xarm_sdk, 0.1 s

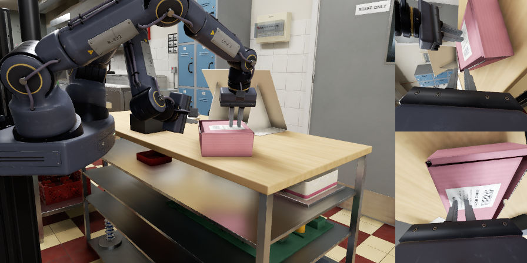R 579 57 930, 1 37 -93, -100 3 0, 15. L 440 6 956, 56 79 -27, -23 -16 -96, 14. Base. Camera 400 -917 1103, 5 98 -20, 100 -5 1
right.set_servo_cartesian([578.9, 56.5, 929.9, 179.9, 21.7, -91.7])
right.set_gripper_position(118)
left.set_servo_cartesian([440.5, 5.7, 956.1, -105.5, 5.2, -36.7])
left.set_gripper_position(109)
base.move(0.0, 0.0, 0.0)

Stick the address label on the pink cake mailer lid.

right.set_servo_cartesian([579.1, 57.0, 927.8, 179.9, 21.6, -91.7])
right.set_gripper_position(120)
left.set_servo_cartesian([409.1, 24.3, 966.2, -112.5, 0.8, -41.0])
base.move(0.1, 0.0, 0.0)
